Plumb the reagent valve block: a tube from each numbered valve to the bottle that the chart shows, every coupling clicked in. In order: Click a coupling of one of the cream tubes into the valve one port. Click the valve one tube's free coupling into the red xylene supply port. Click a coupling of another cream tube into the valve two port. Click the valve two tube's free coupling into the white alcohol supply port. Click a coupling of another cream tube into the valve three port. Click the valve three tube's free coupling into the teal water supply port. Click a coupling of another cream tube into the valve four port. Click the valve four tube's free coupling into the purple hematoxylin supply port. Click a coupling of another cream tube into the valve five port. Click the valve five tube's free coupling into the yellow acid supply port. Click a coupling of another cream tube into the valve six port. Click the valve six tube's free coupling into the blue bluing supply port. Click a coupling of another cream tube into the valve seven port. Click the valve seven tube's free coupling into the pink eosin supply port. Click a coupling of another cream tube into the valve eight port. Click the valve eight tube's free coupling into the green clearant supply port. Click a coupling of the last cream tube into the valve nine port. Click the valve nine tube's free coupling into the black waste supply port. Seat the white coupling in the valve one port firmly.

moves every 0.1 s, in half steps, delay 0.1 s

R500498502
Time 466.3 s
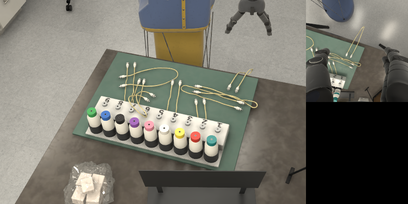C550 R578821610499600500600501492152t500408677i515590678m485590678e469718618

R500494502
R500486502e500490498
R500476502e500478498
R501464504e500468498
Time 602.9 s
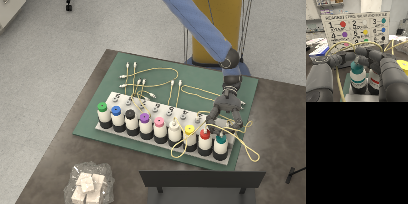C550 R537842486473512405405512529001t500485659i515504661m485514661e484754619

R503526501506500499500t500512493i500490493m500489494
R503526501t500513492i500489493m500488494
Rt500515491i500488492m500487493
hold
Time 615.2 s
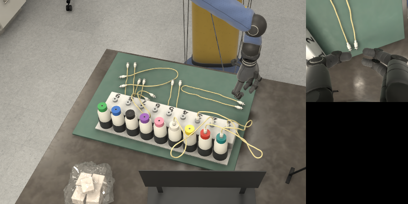C550 R570866556497600494572507569026t500475658i515523660m485524660e489743620

R479534511507516497500
R482538510507518495500
R489540509505514496500
R494538507504508498500
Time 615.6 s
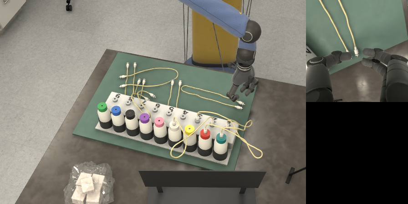C550 R566873558499600499579502561026t500475658i515523660m485524660e485748620

R500534504
R503528501
R503522501
R501516502t500505500i500496500m500496500
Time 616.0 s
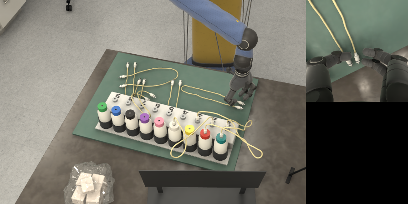C550 R565881559500600501581500558026t500475658i515523660m485524660e485754619

R501510502t500506500i500495500m500495500
R502508504i500495500m500495500
Rt500504500i500495500m500495500
Ri500495500m500495500
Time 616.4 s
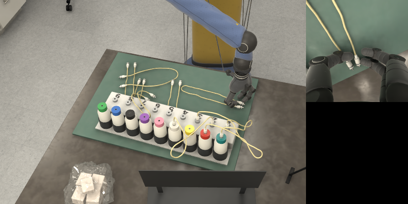C550 R565884558500600500581500558017t500479659i515519660m485519660e485756619

R503504503t500503500i500495500m500495500
Rt500504500i500495500m500495500
Rt500504500i500495500m500499500
Rt500505500i500495500m500501500
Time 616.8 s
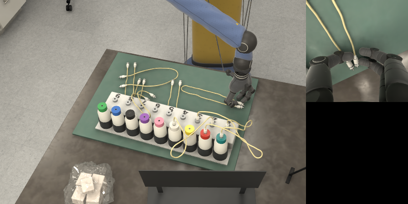C550 R565884558499600500581501558011t500480659i515514660m485515660e485756619

R504502505t500499500i500495500
Rt500499500i500495500
R506500504i500495500
Ri500495500
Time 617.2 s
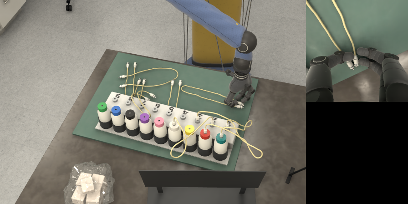C550 R565884558499600500581501558008t500480659i515507660m485515660e485756619

R503500503t500503499i500499499m500498499
Rt500507497i500498498m500495498
Rt500511496i500496497m500492497
R503498503t500510496i500495497m500493497
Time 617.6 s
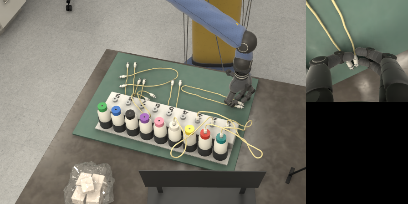C550 R565884558500600500581500558005t500482658i515504659m485514659e485756619

R503492503i500494497m500493497
R503484503t500508496
R501476502
R501468502t500508496i500493497m500493497e504484500
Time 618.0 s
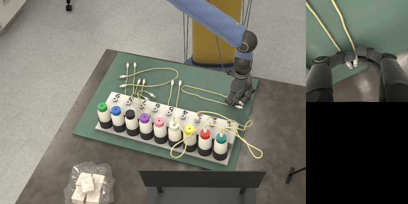C550 R565883559500600500581500558001t500485658i515504659m485512659e485755619

R501460502e503478501
R503458501e501478502
R501474502t500509496i500493496m500492497e504490500
R503488501
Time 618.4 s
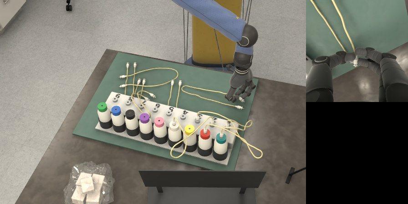C550 R565875559500600500581500558000t500485658i515504660m485512659e484750620

hold
Ri500492496
R502496504t500511494i500491495m500490495
R502478504t500513492i500489493m500488494
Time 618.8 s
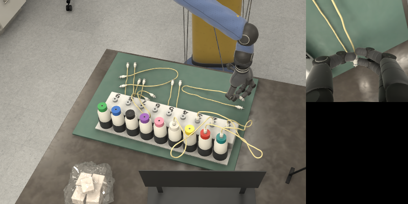C550 R565874558500600500581500558000t500486658i515504660m485512660e484749620

R501458502i500489493
R499438503t500514492m500489494
R494426502496500500500
R482418499484502498500
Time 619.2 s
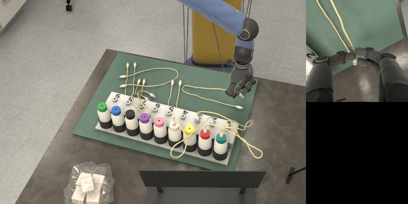C550 R565866559500600500581500558000t500486658i515503660m485511660e482744621

R470420500475506498500i500488493m500488494e432444523
R465434500470516496500e423460525
R465456500468528492500e424484522
R469474498471538489500t500514491
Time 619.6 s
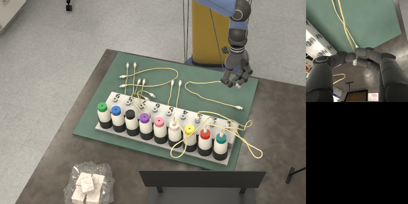C550 R558850558501598483585508553000t500487659i515503660m485510660e468733625

R472482497477546486500
R475486498481550482500
R476486500482552479500
R474490500482552479500e459520511
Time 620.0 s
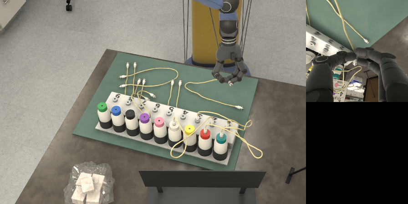C550 R552845556502593464598505520000t500487659i515503660m485510660e455734629

R475490498483550477500e464516511
R475492498484550474500
R473492499484548472500
R471494498484548472500
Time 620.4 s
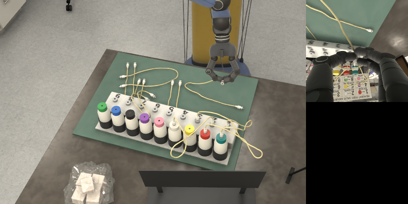C550 R546844555502587451597487481000t500487659i515503660m485510660e446737632

R472494497483548470500
R472496497484546468500e459530516
R472496497483544466500e454528520
R471498498483542466500
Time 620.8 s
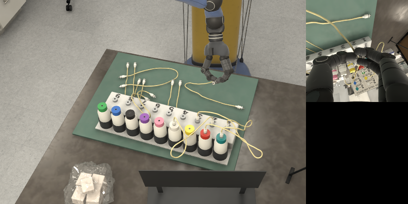C550 R539843554502580440579462451000t500487659i515503660m485510660e437743635

R470498496482542464500
R469498494481540462500
R469500494482540460500
R470500496482538458500e448548531
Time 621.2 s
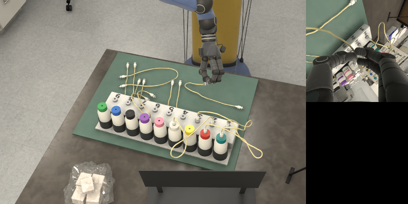C550 R531842552502570428541434437000t500487659i515503660m485510660e425755641

R472500495482536458500
R470502496483534457500
R472504495483532455500e442560543
R471502493482530453500e440556548
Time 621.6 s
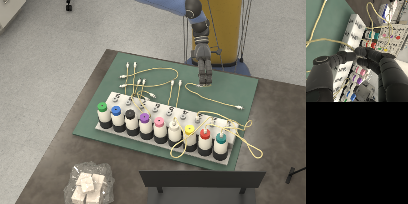C550 R524843550502561421504421439000t500487659i515503660m485510660e417763646

R471502493481528452500e441556554
R473506494483526451500e443554553
R473504494482524449500e448546555
R475504493481522447500e455540552
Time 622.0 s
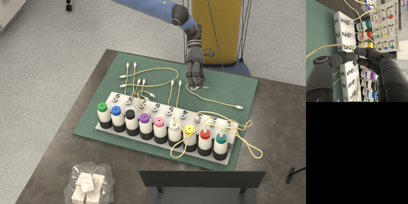C550 R518844548503550414461421453000t500487659i515503660m485510660e407774655

R477504493481520447500e461536545
R476506491481518447500e472534536
R476506491481514447500e479536531
R478506490481512445500e484544529
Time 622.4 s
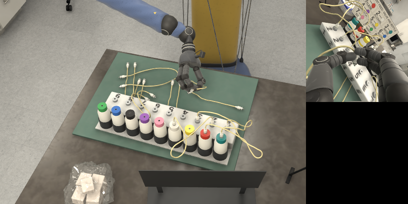C550 R512846546505538408426440471000t500487659i515502660m485510660e399783664

R478508490481512445500e493552523
R477510488479508446500e496554521
R477512486478506449500e502560519
R476516480474502455500e509566516
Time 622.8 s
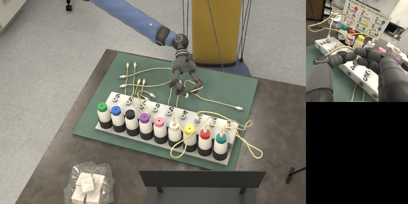C550 R507848543509524403405473484000t500487659i515502660m485510660e397793670

R475520474473498464500e517564508
R477526462475496478500e522554499
R484528453479496492500e529544487
R497524453e531528480
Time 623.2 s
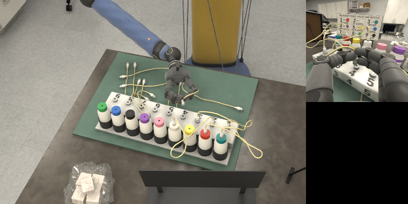C550 R500853535514504401401499486000t500487659i515502660m485510660e401806671

R506512463e524514481
R506504480498500501500e514508487
hold
hold
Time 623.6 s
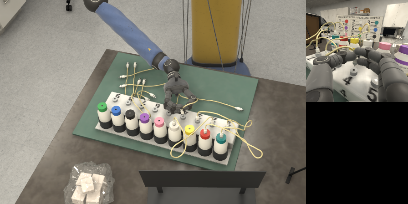C550 R500857528514500401401499486000t500487659i515502660m485510660e404808668

hold
hold
hold
hold
R504496500
